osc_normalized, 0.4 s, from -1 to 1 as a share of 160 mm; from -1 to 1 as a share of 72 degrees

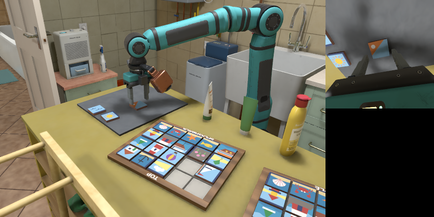R 607 -264 47, 0 1 -100, -100 4 0, 66. Camera 1180 494 507, -60 -64 -47, -73 68 1

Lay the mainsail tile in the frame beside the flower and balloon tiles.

[-0.004, -0.007, -0.006, 0.000, 0.000, 0.000, -0.20]
